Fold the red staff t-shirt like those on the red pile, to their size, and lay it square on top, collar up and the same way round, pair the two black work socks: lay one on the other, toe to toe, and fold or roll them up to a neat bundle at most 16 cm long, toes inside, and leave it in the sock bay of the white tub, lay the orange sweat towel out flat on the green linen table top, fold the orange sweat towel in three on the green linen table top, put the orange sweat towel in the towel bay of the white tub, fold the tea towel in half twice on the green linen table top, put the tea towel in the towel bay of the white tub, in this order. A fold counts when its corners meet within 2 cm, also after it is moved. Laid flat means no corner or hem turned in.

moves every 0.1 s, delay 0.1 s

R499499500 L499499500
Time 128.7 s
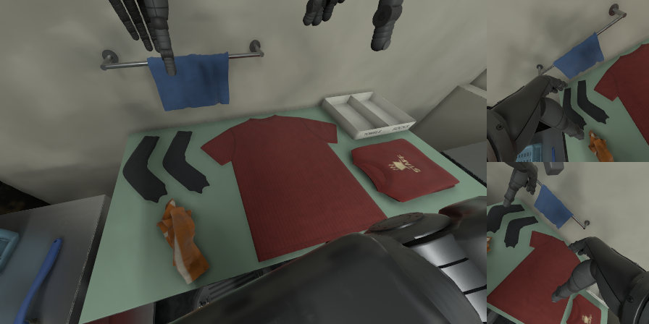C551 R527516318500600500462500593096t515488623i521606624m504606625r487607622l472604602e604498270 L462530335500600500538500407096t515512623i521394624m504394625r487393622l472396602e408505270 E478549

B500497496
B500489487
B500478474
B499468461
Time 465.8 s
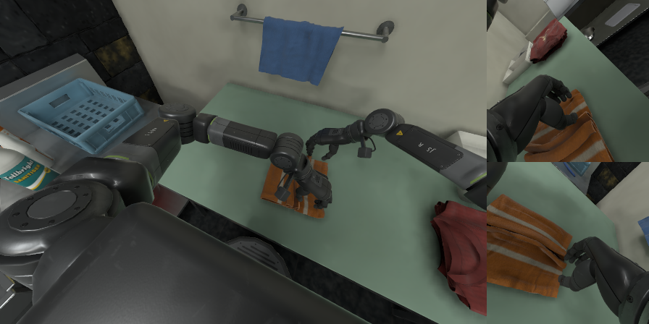C556 R564631344500600500414500550035t515522625i520572625m504572625r487572622l472574610e610567263 L546630298505600498408505538035t515478624i521428625m504428625r487427622l472425609e449582338 E526554

R488499504 L489499504 B500490500
R491499504 L491499503 B500491500
R492499503 L492499503 B500492500
R494499502 L494499503 B500494500
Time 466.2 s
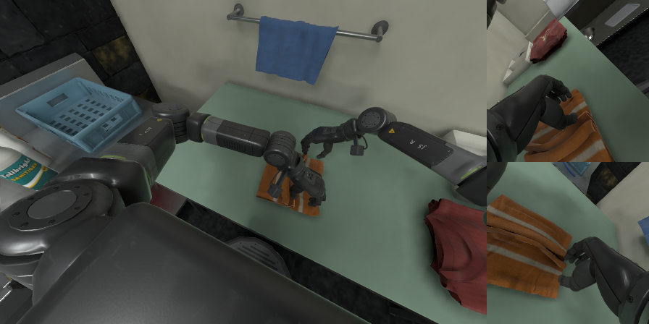C556 R561631346500600500414500550035t515522625i520572625m504572625r487572622l472574610e608567265 L542631300505600498408505538035t515478624i521428625m504428625r487427622l472425609e445582338 E526554

R495499501 L495499501 B500496500
R497498501500501500500 L496499501 B500497500
hold
hold
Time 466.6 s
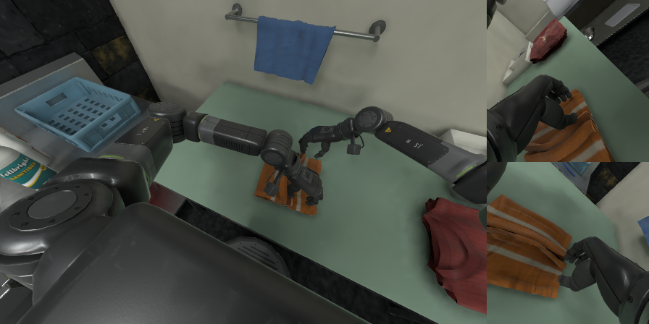C556 R559630347500600500414500551035t515522625i520572625m504572625r487572622l472574610e608567266 L541631301505600498408505538035t515478624i521428625m504428625r487427622l472425609e443582337 E526554

R499499499
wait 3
R502501498501500502500t500501500i501499500m500499500r500499500l500499500 L502501498501500502500t500498500i500501500m500501500r500501500l500501500
R505503497503500504500t500503500i501498500m500497500r500497500l500498500 L505503497502500504500t500492499i500504500m500502500r500504500l500504500
R509506496505500508500t501505499i500499500m500499500l500497500 L510506494503500507500t500499500i500501500m500501500
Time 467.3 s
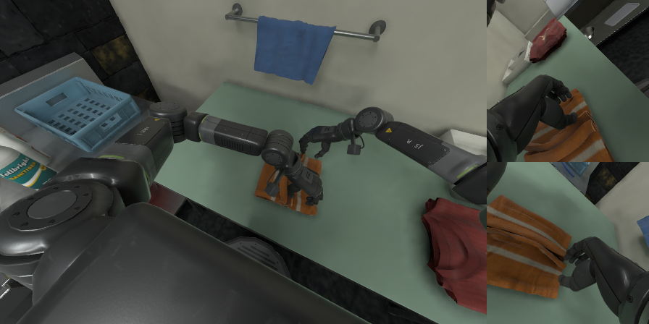C556 R559631347499600501414499551034t515522625i521571625m504572625r487572622l472574610e608567266 L541631301503600498408504538033t515477624i521429625m504429625r487428622l472426609e444582337 E526554

R512509495506500511500t501512497i500495499m500497499r500495500l500495500 L513508493504500509500t501492498i500504499m500503499r500505500l500505500
R514511494507500513500t500503500i500496500m500496500 L515510491505500511500t500501501i500502500m500502500r500502500l500502500
R514511495508500512500t500501501m500495500r500496500l500497500 L515510492505500511500t500500501i500501500m500501500r500503500l500503500
R511508496507500510500t500496501m500499500 L512508493504500508500t500492498i500505499m500502499
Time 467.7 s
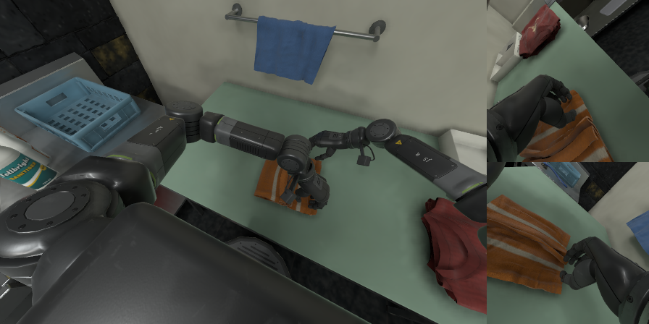C556 R563635345485598509415482550023t515530624i521567625m504567625r487567622l472569610e611575260 L545635298491600503408490538025t515472624i521433625m504431625r487433622l472431609e454581337 E526554

R507506497504500507500t501506498i500497499m500499499 L508506495503500506500t500498500i500503500m500504500
R503509498502500504500t500501500i500499500m500499500 L503509497t500493499i500503500m500502500
R499512499t500504500i500498500 L500512499t500503501i500498501m500500501
R498513499t500510497i499495499m500497499 L498514500t500499500i500501500m500501500
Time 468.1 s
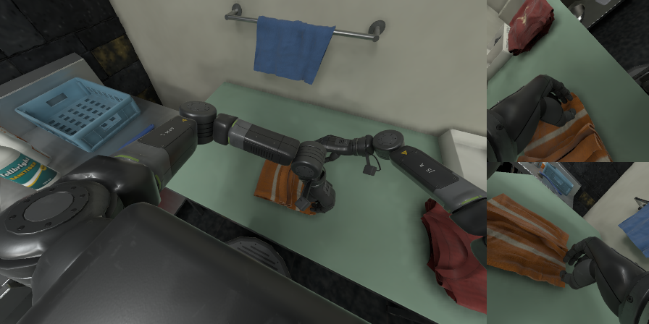C556 R566638345476596514417472549019t516531624i521565625m504566625r487565622l472568610e612581255 L548638297484598507409482538017t515467623i521436625m504434625r487434622l472433609e464581336 E526554

R499511500t501518494i499491497m500495498 L499511500t501490497i500506498m500503499
R499508500t499495502i500502501m500500501 L499508500t500503501i500501500m500501500
R499506499t499488504 L499506499i500498501
R501503498 L501503499
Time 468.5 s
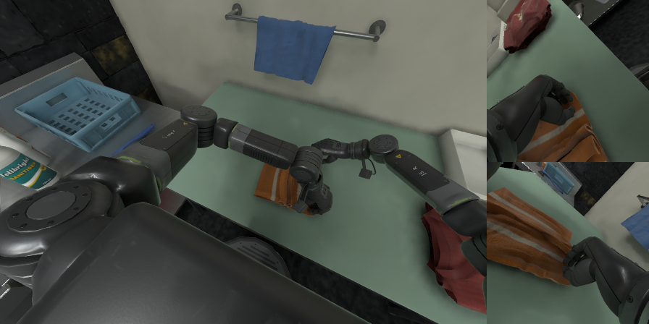C556 R566643345476596514417472549010t515537623i521562624m504563625r487565622l472568610e610584255 L548643297484598507409482538014t516466623i521438624m504436625r487435622l472433609e463583335 E526554

R504501497i500501500 L503501498
R510501494t500493501 L508500496i500497501m500499501
R514501492t500492501 L512500494i500496501
R518501491t500491501 L516500492
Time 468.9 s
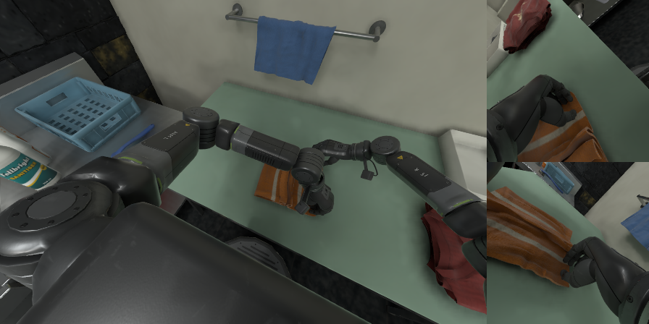C556 R568643344476596514417472549016t515534623i521564625m504564626r487565622l472568610e611584255 L551643297484598507409483538018t515471625i521438625m504437625r487435622l472433609e465584335 E526554

R520501490t500491501 L517500491i500495501m500498501
R521501489t500491502 L518500491m500497502
R521501489t500491502 L517500491i501494502
R521501489t499491502 L517500491
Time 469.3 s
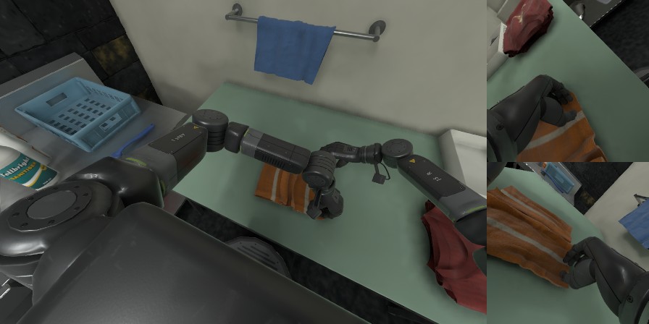C556 R575643341476596514417472549018t515531623i521564625m504564626r487565622l472568610e613584251 L557643294484598507409483538019t515471625i521437625m504437625r487435622l472433609e471585333 E526554

R521502489t499491502 L517500491m500496501
R520502489t499491502 L517501491i500494501e518498493
R518502490t499491502 L515501492m499496501
R514502492t499490502 L511501494
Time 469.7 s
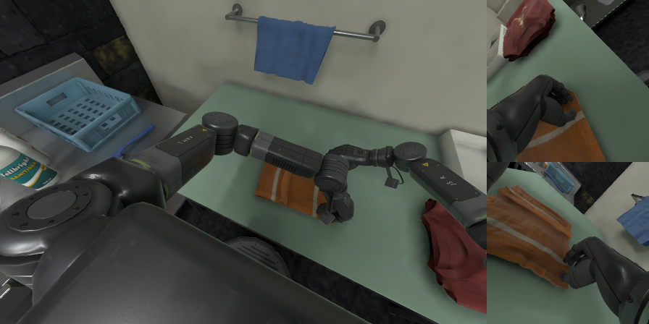C556 R583643338476596515417472549019t515530624i521564625m504564626r487565622l472568610e615584248 L563643291484598507409483538020t515471625i521437625m504436625r487435622l472433609e478585330 E526554

R509502494 L507501496i500494501
Li500493501m500496501
Rt499490501
Li501493501
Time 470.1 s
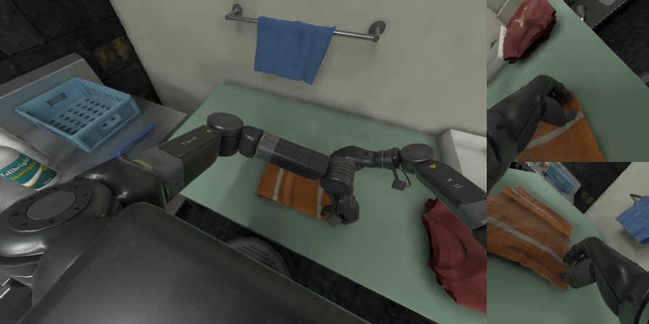C556 R585642336476596515417472549020t515530624i521564625m504564626r487565622l472568610e616583247 L566643290484598507409483538021t515471625i521435625m504435625r487435622l472433609e481584329 E526554

Rt499490501
hold
R501500498499500499500t499496501l500499500 L499498499t500499500i500498501m500499501r500501500
R499496499498500497500 L498494500499500498500m500500501
R496488500497500495500t500499500m500499499r500497500l500496500 L494487501498500496500t500498500i500499500m500499500r500503500l500503500
R490478503495500491500t501505499i500497500m500497499r500494500l500493500 L490479503497500493500t500494499i500503499m500502499r500505500l500506500
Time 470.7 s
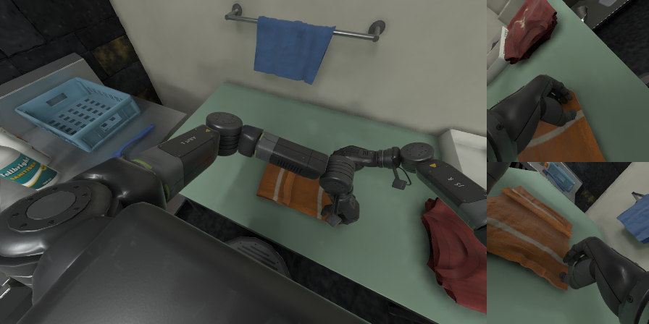C556 R585642336477596513417474549021t515529624i521564625m504564626r487565622l472567610e616582247 L566642290485599506409483538021t515471625i521434626m504434626r487435622l472433609e481584329 E526554

R483476506494500490500t500503500i500499500r500498500l500498500 L484478505497500493500t500498500i500504500m500504500r500502500l500503500
R478483508495500491500t500505499i500498500m500499500r500497500l501497500 L479485508498500495500t500496499i500503500m500502500r500503500l501503500
R474492509496500493500t501512497i500495498m500497499r500497500 L476492510499500497500t501489497i500506499m500504499r500503500l501502500
R471495511497500495500t500501500i500499500m500501500r501500500l500500499 L473496512499500497500t500501500i500501500m500501500r500501500l500500499
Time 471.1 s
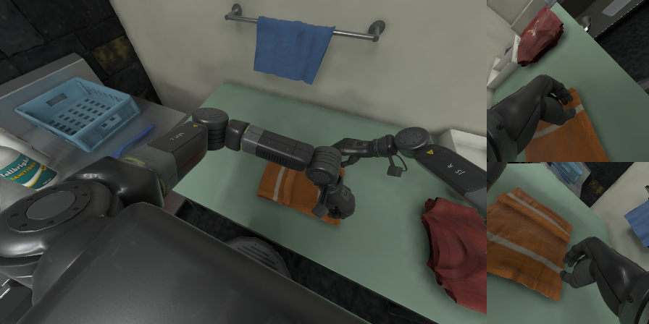C556 R581635338488599507415486550016t515532624i521563625m504562625r487561622l472563610e617575250 L561636292493600503408492538015t515467624i521437626m504437626r487439622l472437609e472583333 E526554

R465496513498500496500t500504499i500498500m500499500r501500500l500500499 L469497514499500497500t500496499i500503499m500503499l500501500
R461497515498500496500t499496502i500502501m499500501 L464497516498500497500t499504502i500500501m500501501
R457498517498500495500t500499502i500497501m500497501r500499500l500499500 L462497518498500497500t500501500i500501500m500501500r500501500
R456498518498500495500t500502500i500498500m500499500 L461498518t501492497i500505498m500503499l500501500e453494506
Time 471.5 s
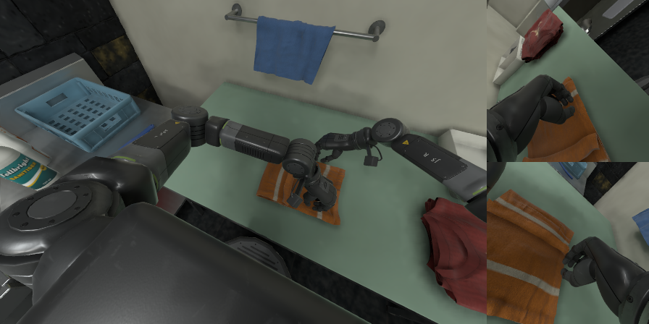C556 R567634343495600503414494551010t515536624i521561625m504561625r488560622l473561609e613572258 L548634298497600501408497538008t515463624i521440625m504440625r487440622l473439609e457584336 E526554

R462498515498500496500t500501500i500499500m500498500r499499500 L465499515499500498500t500501500i500501500m500501500r500502500e460493503
R473498511i500499500m500498500l500499500 L475499510t500496499i500502499m500502499
R485499506499500499500r500499500 L486499505t501490497i499506499m500503499
L495499502t502480492i499511496m500505498
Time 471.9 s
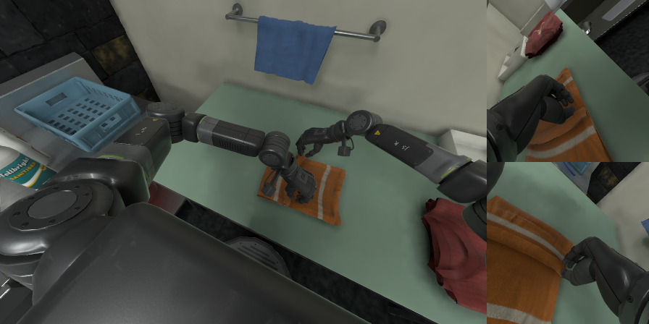C556 R555634348500600500414500551007t515537624i521559625m504559625r487559622l472561609e606570268 L537634303500600500408500538004t516461623i521442625m504441625r487442622l472440609e442582337 E526554

Lt502485493i500508497
Lt499509503i501497501m500497501
Lt500511504i500498501m500497502
R499499499
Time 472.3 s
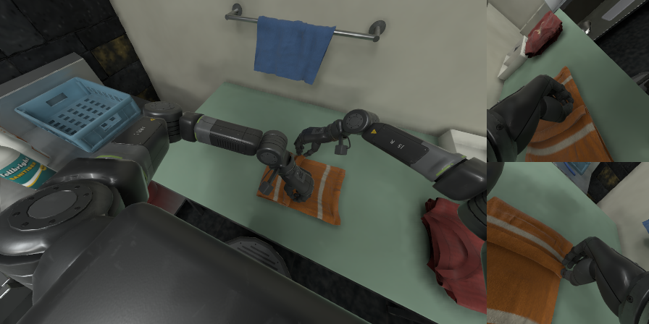C556 R553634349500600500414500551006t515536624i521558626m504558625r488558622l472560609e604570269 L536634303500600500408500538000t515457622i521444625m504444624r487442622l472440609e440581337 E526554

hold
hold
L500500499
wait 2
L500499499
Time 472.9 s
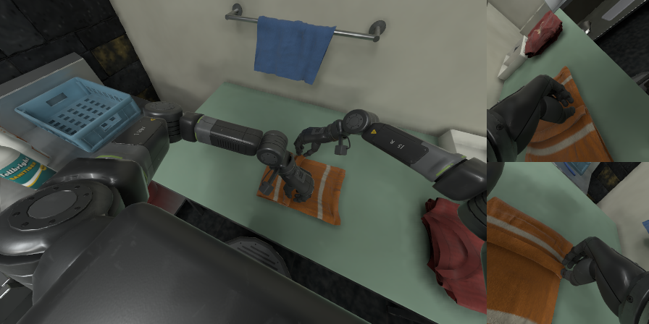C556 R553634349500600500414500551006t515536624i521558626m504558625r488558622l472560609e604570269 L536634303500600500408500538006t515464624i521443625m504442625r487442622l472440609e440581337 E526554

hold
Rt500499500m500501500r500501500l500501500 Lt500501500i500499500r500499500
hold
R499499499500500499500t500497500i500502500m500502500r500503500l500503500 L498499500500500499500t500503500i500497500m500497500r500497500l500498500
R498499499t500498500m500502500r500502500 L497499500500500498500i500498500
R497499499499500498500t500497500i500503500m500502500r500502500 L496499501499500498500t500503500i500497500m500497500r500497500l500497500
R496499499499500498500t500497500i500503500m500503500r500503500l500503500 L495499501499500498500t500503500i500497500m500497500r500497500l500497500
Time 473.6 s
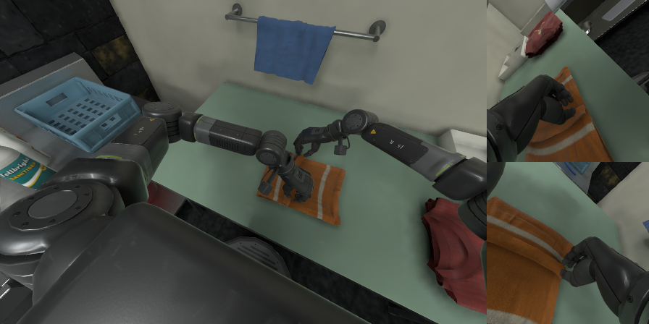C556 R553634349501600500414501551010t515534624i521559625m504559625r488560622l472563609e604570270 L536634304501600500408501538011t515466624i521440625m504440625r487440622l472438609e439581337 E526554

R496499499499500498500 L495500502499500497500t500503500i500497500m500497500l500497500
R497499499499500498500t500496500i500504500m500504500r500504500l500504500 L495500502499500497500t500504500i500496500m500496500r500496500l500496500
R497499499499500497500t500498500i500503500r500502500l500502500 L496500502499500497500r500497500
R497499500498500497500t500495500i500505500m500505500r500504500l500504500 L496500502499500497500t500504500i500496500m500496500r500496500l500496500
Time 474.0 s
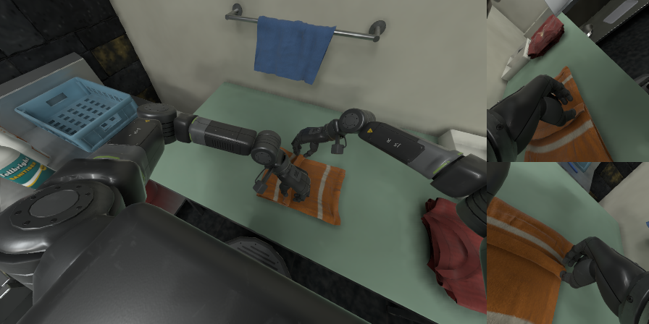C556 R552634349503600498414504551017t515531624i521563625m504563625r488564622l472566609e603569271 L534634304504600498408505538018t515470624i521437625m504436625r487436622l472434609e436582336 E526554

R497500499t500498500i500502500m500502500r500502500l500502500 L496500501499500497500
R497500499499500498500t500495500i500505500m500505500r500505500l500505500 L496500500499500497500t500505500i500496500m500496500r500496500l500495500
R498500499499500497500t500498500i500502500m500502500r500503500l500502500 L497500500499500497500t500503500l500497500
R498500499499500497500t500494500i500505500m500505500r500505500l500505500 L498501500499500497500t500505500i500495500m500495500r500495500l500495500
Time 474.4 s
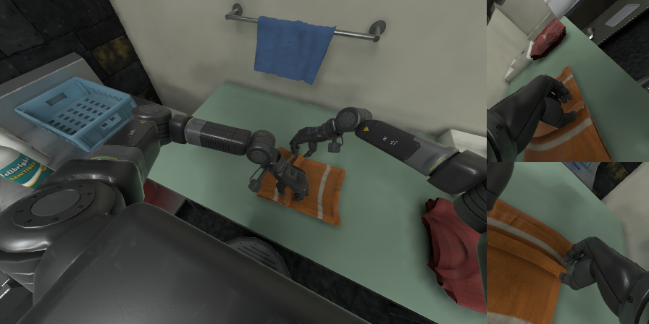C556 R551635349506600496414508551026t515527624i521567625m504567625r488568622l472570609e602568272 L533635305508600497408509538026t515474624i521432625m504432625r487432622l472430609e432583336 E526554

R499500500498500498500t500497500i500502500m500502500r500502500l500502500 L498501501499500497500t500503500i500497500m500497500r500497500l500498500
R499501499498500498500t500494500i500505500m500505500r500505500l500506500 L498501501499500498500t500505500i500495500m500495500r500495500l500495500
R499501499499500498500t500498500i500502500m500502500r500502500l500502500 L498501500499500498500t500503500i500498500m500498500r500498500l500498500
R498502499499500498500t501495500i500505500m500505500r500505500l500505500 L499503499499500498500t500504500i500496500m500496500r500496500l500496500
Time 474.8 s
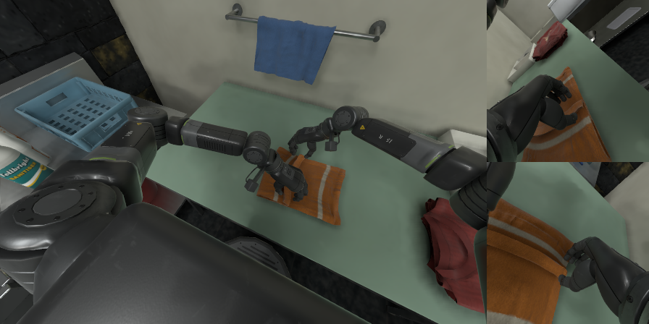C556 R551635349510599494414512550035t514522624i521572626m504572625r488572622l472574609e600567274 L532635306512599495408513538036t515479624i521427625m504427625r487427622l472425610e430583335 E526554

R499504499t501498500i500502500m500502500r500502500l500502500 L499505499499500498500i500498500m500498500r500498500
R500509499500500499500t500497500i500503500m500503500r500503500l500503500 L500509499t500503500i500498500m500498500r500498500l500497500
R501513499 L500513499i500499500r500499500
R500512499 L500512499
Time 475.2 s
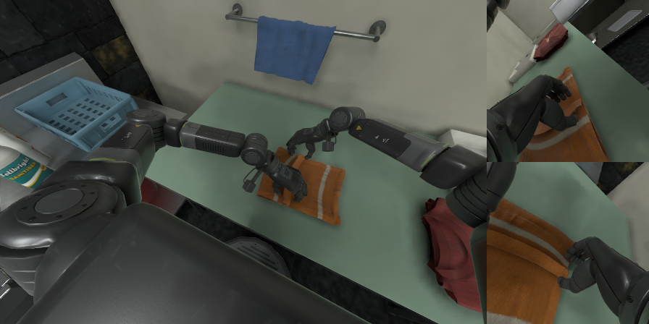C556 R551637349512599493415514550043t515518624i521576626m504576625r488576622l472578609e599567275 L532637306514599494409515538043t515482624i521424625m504424625r487423622l472421610e428585334 E526554

R500508499 L500508499
L500503499
hold
hold
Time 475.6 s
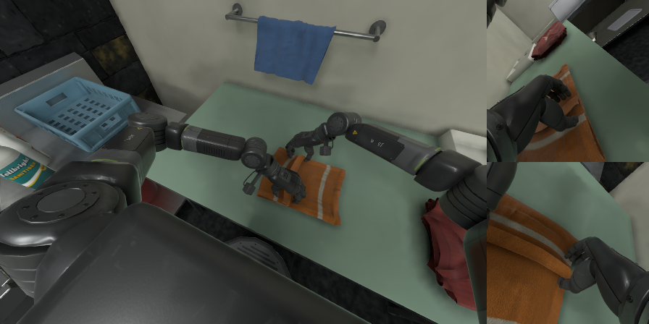C556 R551641349512599493415514550045t515517624i521577626m504577625r487577622l472579609e598569275 L532641306514599494409515538045t515483624i521423625m504423625r487423622l472420610e428586333 E526554

Lt501500500
hold
hold
R501499498
Lt501500501
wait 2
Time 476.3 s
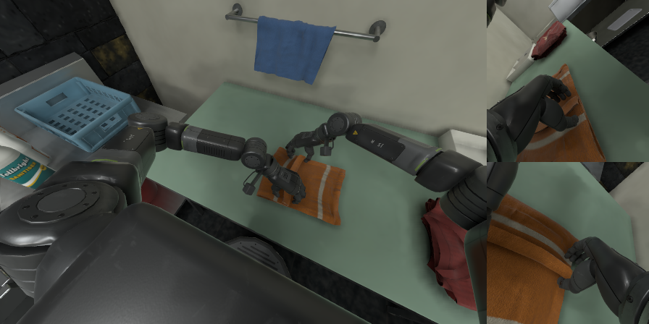C556 R551641349512599493415514550045t515517624i521577626m504577625r487577622l472579609e599569275 L532641306514599494409515538045t515483625i521423625m504423625r487423622l472420610e428586333 E526554

hold
R501500499t500501500r500498500l500498500 L501500498t500498500i500502500m500501500r500501500l500501500
R502500498t500506500i500497500m500498500r500494500l500494500 L502500498t500494499r500506500l500506500
R503500498t500503500r500497500l500497500 L503500497t500497499m500502500r500503500l500501500
R504500498t500504500r500496500l501496500 L503500498t500495499i500502500r500505500l500504500
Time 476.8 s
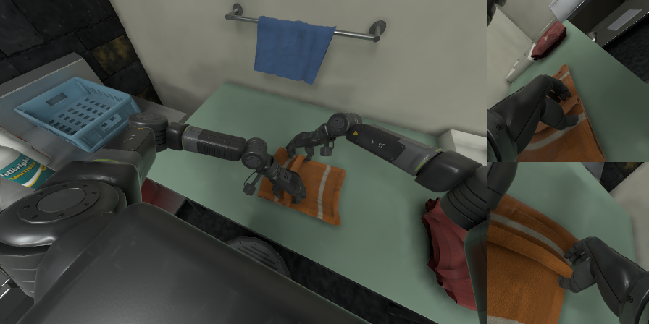C556 R551641348512599493415514550041t515520624i521576626m504576625r488574622l472575609e599570275 L532641306514599494409515538041t515481625i521425625m504424625r487426622l472424610e429587333 E526554

R504500498500500501500t501513498i500492499m500496499r500496500l501496500 L503500498t501487497i500506499m500504499l501504500
R503500498t500504500i500495500m500495500 L502500498t500496500i500504500m500505500r500503500l501504500
R503500498i500496500 L502500497i500503500m500505500l500503500
Rt499499501i500496500m500496500r500498500l500498500 L502500498t500497500i500502500m500501500r500503500l500503500
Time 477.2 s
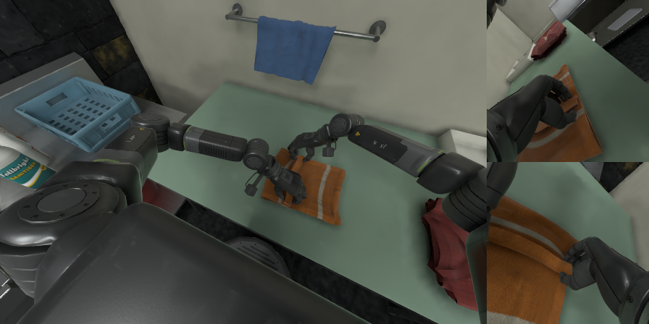C556 R552642348511599493415513550029t515527624i521570625m504572625r488569622l473571609e599570274 L533642305514599494409515538029t515473623i521429625m504429625r487430622l473427610e430587333 E526554

R502499498501500500500t500501500i500498500m500499500r500496500l500496500 L502500498t502483496i500509499m500504499r500504500l500504500
R502499498t501513497i500492498m500496499r500496500l500496500 Lt503472490i500514496m501507497
R503499498501500501500t502524492i500487496m500493498r500496500l500496500 L501499498t502476491i500513496m501508498r500503500l500503500
R502499498501500502500t503526490i499485496m500492498 L501499498500500501500t501486495i499509498m500506499r500504500l500504500
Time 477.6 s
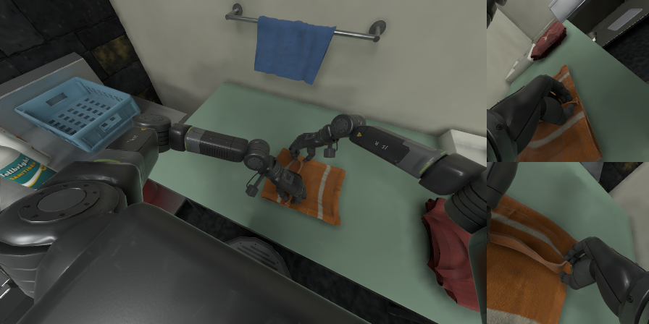C556 R553642348511599494415512550019t515533623i521565624m504568625r488565622l473568609e600570273 L534642305514599494409515538003t517455618i521439623m504435623r487434622l473431610e430588333 E526554

R502499498502500503500t502518493i499490497m500494498r500497500l500497500 L501499498501500501500i499509498m500504500l500504500
R502499499502500503500i499490497m500495499r500497500l500497500 L502499499501500502500t501490496i499510497m500505499r500504500l500504499
R502499499502500503500t502512495i500489497r500497500l500497500 Lt502488495i500512496m500506498r500504500l500504500
R501499498501500503500t502513494i500488496m500495499r500497500l500497500 L501499498501500502500l500503500
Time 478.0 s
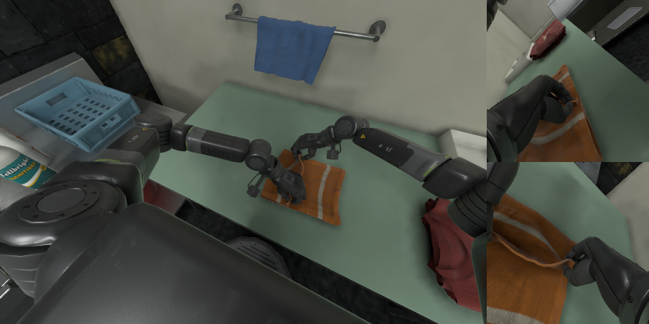C556 R554642348507600496414508551002t516545619i520561624m504563624r488562622l473564609e602571271 L534642305512599495408513538000t516453619i520439624m504438624r487438622l472437609e431587333 E526554

R501499498501500503500t502514494i500487496m500494499r500497500l500497500 Lm500506498r500502500l500503500
R501499498501500502500 L501499498501500502500t501487494i499513496m500506499r500502500
R502499499502500502500t502515493i500486495m501494498r500498500l500498500
R502499499502500503500t502516493i499485495m501494498r500498500l500498500 L501499499501500502500t501486494i499514496r500502500l500501500
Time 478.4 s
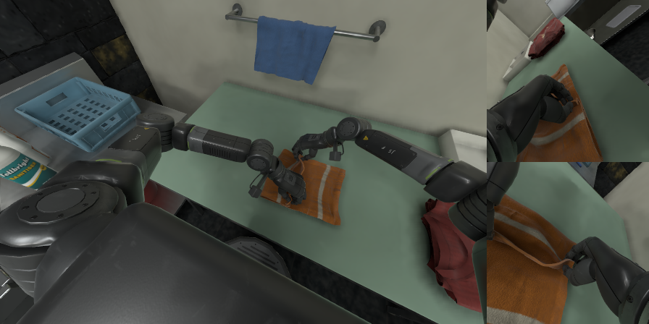C556 R554642347504600497414505551001t516545620i521560625m504561624r488559622l473560609e603572270 L535642304510599496408511538000t517453620i520439625m504440624r487442622l472440609e433587334 E526554

R501499499502500503500 L500499499i500514495m501506498r500502500l500502500
R500499498501500503500m500493498 L500499499501500501500t502485493i500515495m501507498l500502500
R500499499501500501500t502517492i500484494r500498500l500498500 L500499499t502484492r500502500l500502500
Rm500492497 L500499499500500501500m500507497
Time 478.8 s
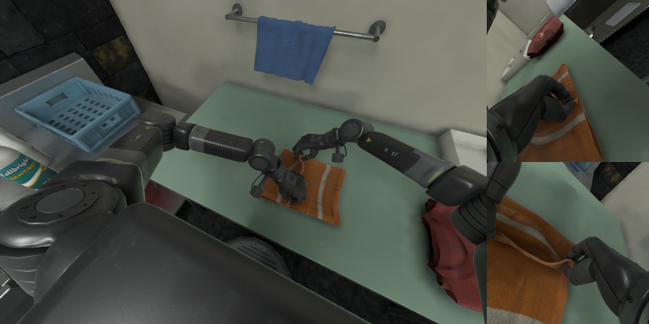C556 R554642347500600500414500551000t516545620i520560625m504561625r488557622l472559609e604574269 L535642304509600497408509538000t517454620i521440625m504440625r487444622l472442609e434587334 E526554

Lt501483492i499516494m500507497l500501500
Ri498483494 Lr500501500
Rt502518492 Lm501507497l500501500
Rr500499500 Lr500501500
Rm500492497l500499500 Lt502483491m500508497
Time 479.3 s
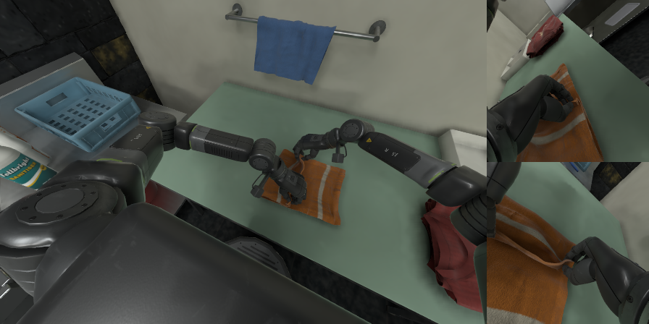C556 R554642348500600500414500551000t516545621i520560626m504560625r488555622l472557609e604574268 L535642304508600496408509538000t517453621i520440625m504441625r487446622l472443609e434587334 E526554

R500499499t503519491i500482494r500499500 Lm500508497
Rr500499500l500499500 Li500517494
R500498499i500482493m501491496r500499500l500499500 L499498499l500501500
R499496499t502520490i499481492r500498500l500498500 L498496500t501482491
R496491501 L497492500501500501500i498517493r500501500
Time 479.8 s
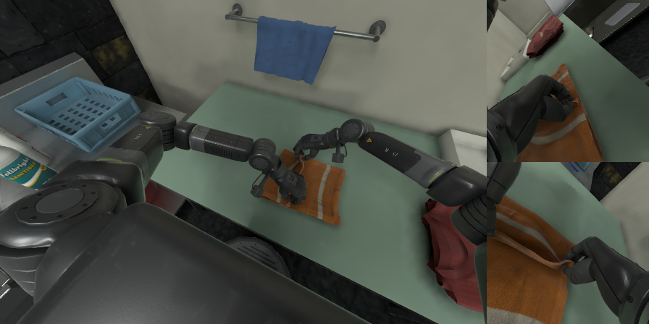C556 R554641348500600500414500551000t517545622i522559626m504559625r488553622l472555609e604574268 L534641304508600497408509538000t518454621i522440626m504443624r487446622l472444609e434587334 E526554

R493486502 L495488501502500503500m500506497
R490482504i497482493 L493484502502500504500t501481491l501501500
R489481505 L490482503502500504500
R488481506t502521490 L489482503501500504500m501506498
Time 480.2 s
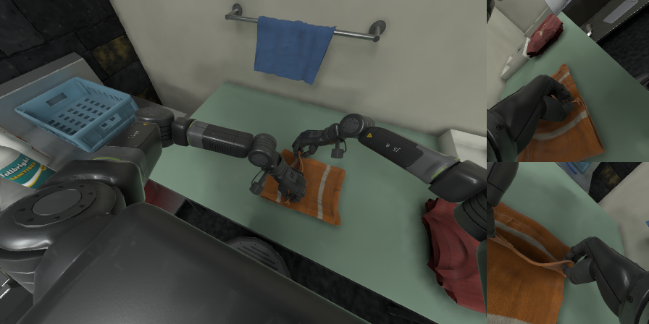C556 R552636349500600500414500551000t516545622i521559626m504559625r488552622l472554609e604572269 L532637305504600499408504538000t517453621i521440626m503444624r487447622l472445609e434584335 E526554

R486483506 L488483504501500504500i499518493
R484483507 L486484505r500501500
R481484509m501492497 L483485507m501507497
R478484510 L480485508t501481490
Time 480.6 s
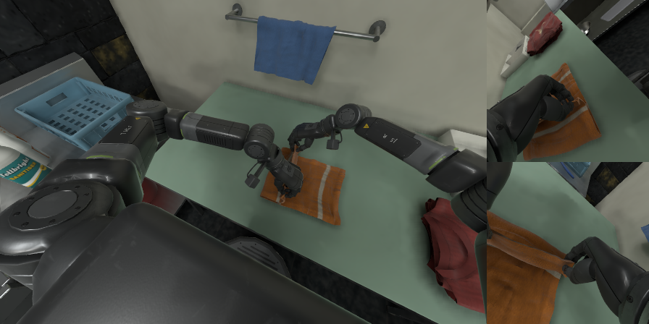C556 R546630352500600500414500551000t516545622i520560626m504559625r488552622l472554609e601568273 L527631307500600500408500538000t518453621i522440626m504444624r487447622l473446609e431579337 E526554

R477484511i500481492m500491496 L478485509e477485498
R477485511m500491496 L478486508
R478486510 L479487508
R480488509t502521489 L482489507
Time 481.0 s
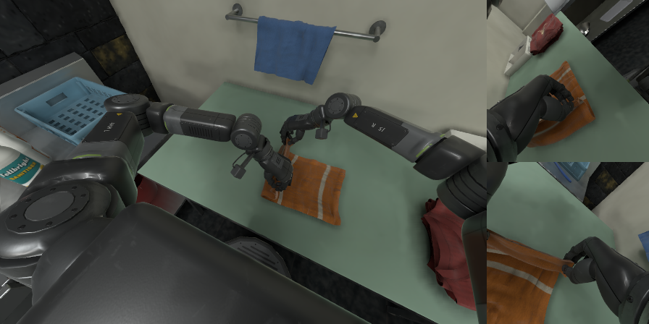C556 R538625356500600500414501551000t517545622i522559626m504557625r488552622l472554609e596565278 L519626311500600500408500538000t518453621i522440626m504444624r487448622l473446609e422574336 E526554

R484490507r500499500l500499500 L484490507
R490494504501500501500 L489493504
R497497501502500502500 L494496501501500502500
R505501497502500504500 L502501498501500503500
